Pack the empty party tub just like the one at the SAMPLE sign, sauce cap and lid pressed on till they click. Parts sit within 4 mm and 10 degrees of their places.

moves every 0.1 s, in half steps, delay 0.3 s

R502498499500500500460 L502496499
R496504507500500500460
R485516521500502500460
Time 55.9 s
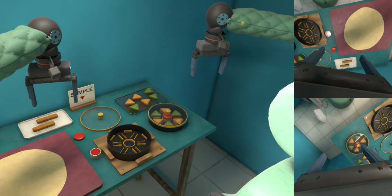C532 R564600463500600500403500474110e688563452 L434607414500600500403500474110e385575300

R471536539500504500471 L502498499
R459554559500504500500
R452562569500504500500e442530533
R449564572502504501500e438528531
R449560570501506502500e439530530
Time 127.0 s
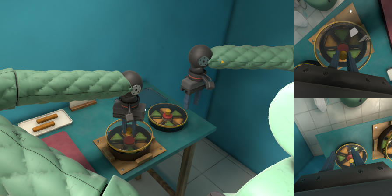C532 R553637461500600500420500439048e680582461 L492651433501600506401500517023e396568351

L502518499
L502518499
L502512499
L502504501
L503498503
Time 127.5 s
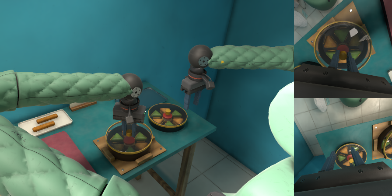C532 R553637461500600500420500439048e680582461 L492653433501600506401500517023e396569352

L503498505498500501500e511494520
L503502505495500503500
L503504503493500502500
L502508499491500502500
L501510498
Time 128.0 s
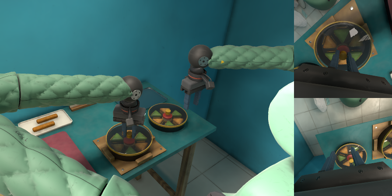C532 R553637461500600500420500439048e680582461 L492656433501600505401500517023e396569354

L501514498
L501516498
L501522496
hold
hold
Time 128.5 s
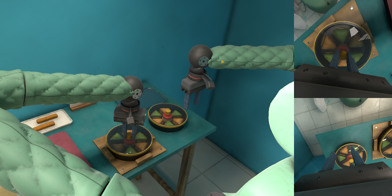C532 R554637461500600500421500439048e680582461 L492657434500600500402500517023e398569357

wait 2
L501508498
L501498498
L501496498
L501494496
hold
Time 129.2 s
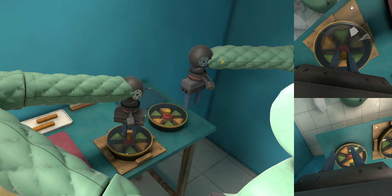C532 R554637461500600500420500439048e680582461 L492658434500600500401500517023e398570357

L503494497
hold
hold
L502496499500500500537
L502494499
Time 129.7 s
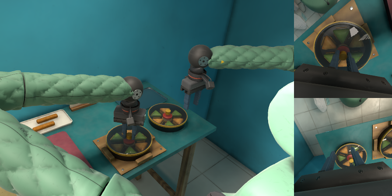C532 R553637461500600500420500439048e680582461 L492658434500600500401500517023e397570356

L502476499e507490506
L501454498e508480500
L500428494e505474489
L498414487e500476479
L492406470e495476463
L485412452
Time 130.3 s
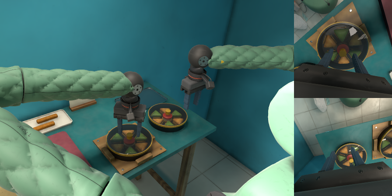C532 R553637461500600500421500439048e680582461 L492652434500600500401500517060e398567355

L475428430
L470452418
L474476427
L484492449e487514461
L493498475
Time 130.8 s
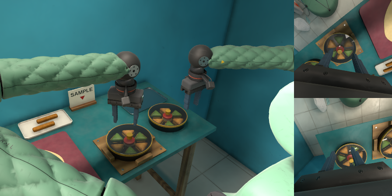C532 R554637461500600500421500439048e680582461 L487631422500600501401500517060e394562341

L500498492
hold
hold
hold
hold
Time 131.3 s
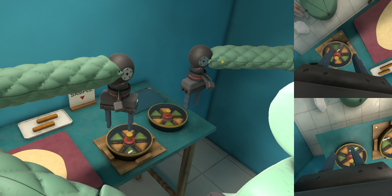C532 R554637461500600500420500439048e680582461 L484629413500600500402500517060e390566329

hold
hold
hold
hold
hold
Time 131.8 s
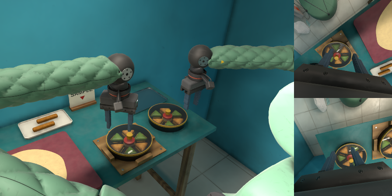C532 R553637461500600500421500439048e680582461 L484629413500600500401500517060e390566329

hold
hold
hold
hold
hold
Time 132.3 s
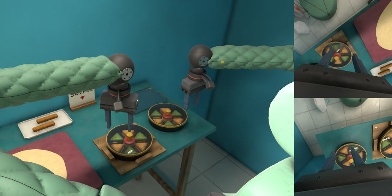C532 R553637461500600500420500439048e680582461 L484629413500600500401500517060e390566329

done
